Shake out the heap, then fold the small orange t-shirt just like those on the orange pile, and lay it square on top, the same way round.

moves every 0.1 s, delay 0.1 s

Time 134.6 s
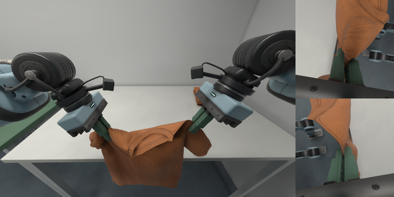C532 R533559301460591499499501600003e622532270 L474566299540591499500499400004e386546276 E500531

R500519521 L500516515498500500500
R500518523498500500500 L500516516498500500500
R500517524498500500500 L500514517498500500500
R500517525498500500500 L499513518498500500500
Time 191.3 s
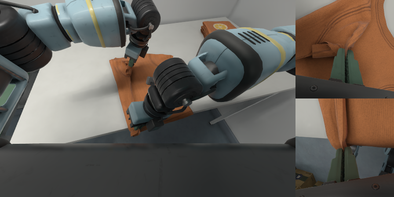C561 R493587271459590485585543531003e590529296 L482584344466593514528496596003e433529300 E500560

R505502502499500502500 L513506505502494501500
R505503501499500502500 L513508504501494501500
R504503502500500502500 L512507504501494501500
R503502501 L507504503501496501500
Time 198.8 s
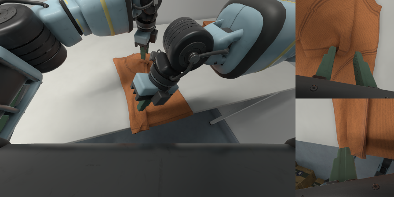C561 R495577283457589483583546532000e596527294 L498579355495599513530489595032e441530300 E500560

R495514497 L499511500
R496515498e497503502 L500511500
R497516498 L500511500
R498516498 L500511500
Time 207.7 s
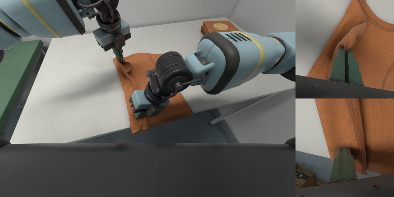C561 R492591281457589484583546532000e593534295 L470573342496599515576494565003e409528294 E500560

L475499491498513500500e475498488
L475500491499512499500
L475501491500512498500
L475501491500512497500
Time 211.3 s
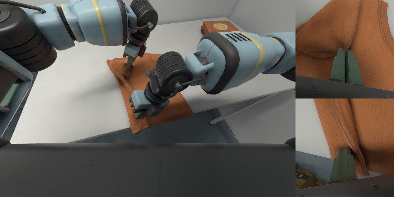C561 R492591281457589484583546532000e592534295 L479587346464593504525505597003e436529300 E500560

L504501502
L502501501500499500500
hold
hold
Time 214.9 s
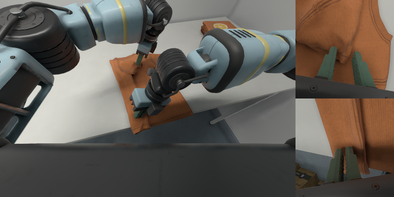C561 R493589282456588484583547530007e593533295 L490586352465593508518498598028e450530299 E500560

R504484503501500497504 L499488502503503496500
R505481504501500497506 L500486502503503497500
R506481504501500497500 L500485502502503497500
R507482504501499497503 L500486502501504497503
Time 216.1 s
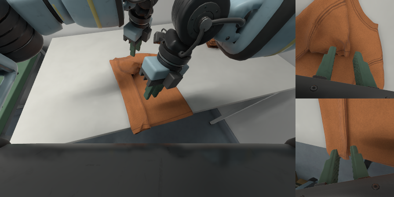C561 R505570293469594487581533548021e598522292 L487571349480596518550494586031e434522299 E500560

R521490525504493497500 L491491485498511498500
R523491527503493497503 L490492484498512499500
R524491530503492497500 L489492482498512499500
R526492532504492498500 L489492480498512499500
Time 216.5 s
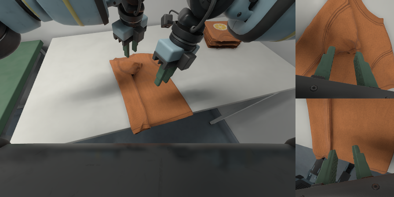C561 R515566304474596488576527558027e602520290 L483567342485597519564495576034e425520298 E500560

R528492533504493498500 L488492479498511499500
R529493535504493497505 L487493478497511499500
R530494537503493497500 L486494476497512499500
R531495539503493497503 L486494475498512499500
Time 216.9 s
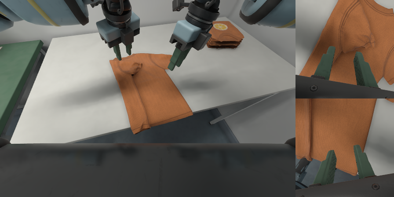C561 R527563319479597491570521568032e605521288 L478564333490598518577496564034e415519295 E500560

R533496541504493497500e501497499 L485494473498512499500e474496488
R531497538504493497500 L486495474497511499500
R519497523 L491497484498506499500
R506499508 L497499495
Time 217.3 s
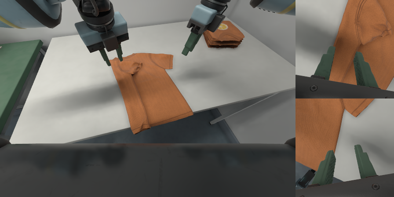C561 R541560335483598493564516576035e605520288 L471561322494598517586496550034e404517290 E500560

hold
hold
hold
hold
B500499502
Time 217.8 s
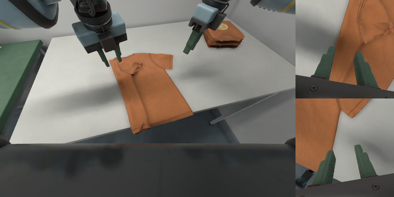C561 R541560336484598493563515576035e605520288 L471561321494598517586496550034e402518289 E500560

B500495507
B499490514
B498485522
B498481529
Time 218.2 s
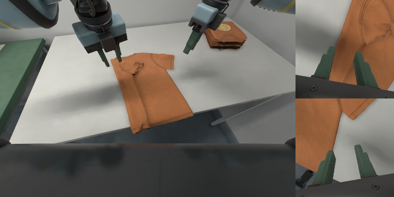C561 R541560336484598494563515576035e605520287 L471561321495598516586496550034e403518290 E500560

B498477535
B498473541
B498470546
B498467550
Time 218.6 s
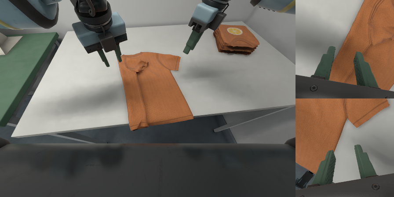C561 R541560336484598494563515576035e605520286 L471561321495598517586496550034e403518291 E500560

B498465553
B498464555
B498463557
B498463557
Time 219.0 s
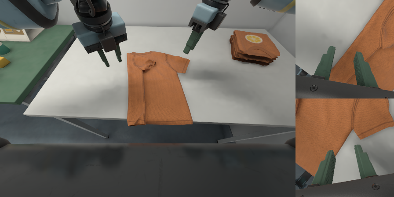C561 R541560336484598494563515576035e605520286 L471561321495598517586496550034e402518292 E500560

B498464555
B498464554
B498467551
B498470547
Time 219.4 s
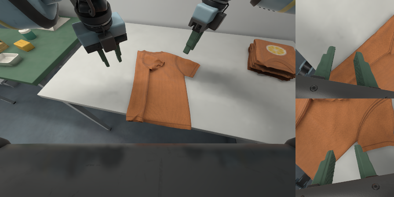C561 R541560336484598493563515576035e605520286 L471561321495598517586496550034e402518292 E500560

B498473541
R499500500500499500500 B498476536
B499480530
B499485524
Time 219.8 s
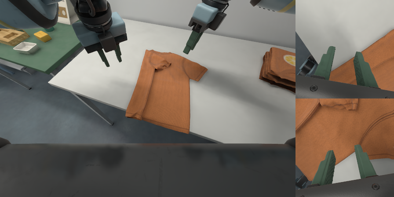C561 R541560336484598493563515576035e605520287 L471561321494598517586496550034e402518291 E500560

R500500501 B499490516
B499495508
hold
hold
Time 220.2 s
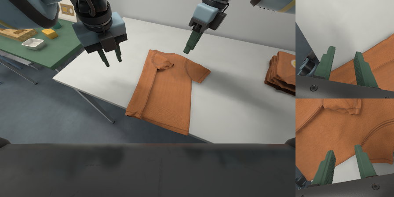C561 R541560336484598493563516576035e605520288 L471561321494598517586496550034e402518290 E500560

hold
hold
hold
R502502500500503500500 L505501496500502500500
R504503500500507499500 L510503493499504500500
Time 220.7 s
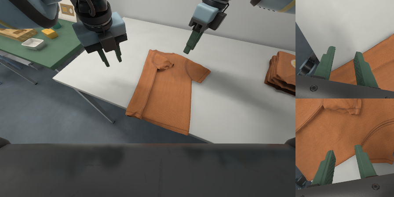C561 R541560336484598493563515576035e605520288 L471561321494598517586496550034e402518289 E500560

R507505500499512499500 L516506489499505500500
R509507500499515499500 L520507485498507500500
R510508499499516498500 L522507484498508500500
R510507499499516498500 L522507484498508500500
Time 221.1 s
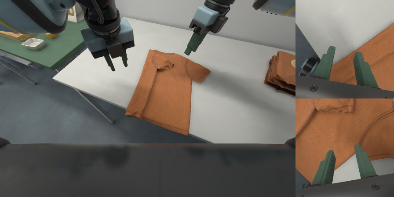C561 R544562336484599495575515565035e608521286 L478563316496599515590497543034e406518291 E500560

R509507499499516498500 L521507484498508500500
R510507500499516498500 L521507484498508500500
R510507500499516498500 L522507484499508500500
R510507499499516499500 L522508484499508500500
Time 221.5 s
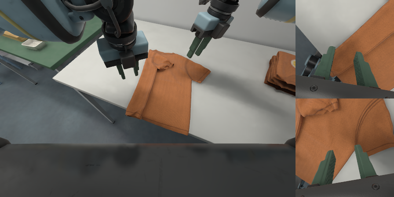C561 R548566336486599497588513545035e611521285 L487566310497599513595499532034e413519294 E500560

R509508499499516499500 L522507484498507500500
R509508500499516498500 L522507484498507500500
R510508500499516498500 L522507484498508500500
R510507499499516498500e507498494 L521507484498508500500
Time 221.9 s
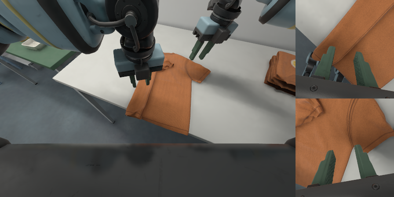C561 R552569335488599499597512521035e614522283 L497569302498599511598499521034e422521297 E500560

R510507499499516498500 L522507483498508500500
R509507499500515498497 L521508484498508500500
R509508499499515498500 L521508484498508500500
R510508499499516498497 L522507484498508500497e522501502
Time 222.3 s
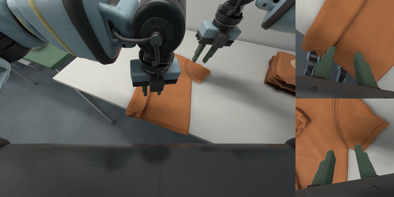C561 R556572335491600501600509498035e616522281 L506573295499600508600500509034e431522299 E500560

R510507500499516499500 L522507484498507500500e522501501
R510507499499516499500 L522507484499507500500e524501500
R510507499499516498500 L521507484499508500500
R510507499499516498500 L521507484498508500500
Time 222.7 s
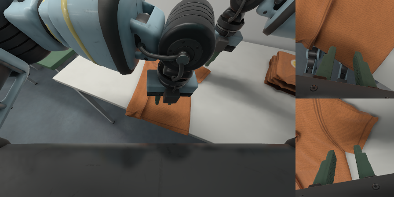C561 R561576335494600501596506473032e618523279 L516576288500600506600501497031e441523299 E500560

R510508499499516498500 L521508484498508500500
R510508499499516498500 L522507483498508500500
R510507499500516498500 L522507483498508500500
R509507499500516498500 L521507484498508500500
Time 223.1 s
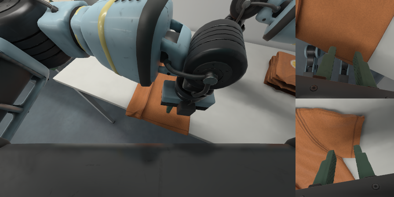C561 R565579334497600500587503451032e620524278 L525579281500600503599501485031e451525299 E500560

R508506499499514499500 L518506486499507500500
R507505499499511499500 L516505489499505500500
R506504500499509499500 L512504491499504500500
R504503500500506499500 L508503493499503499500
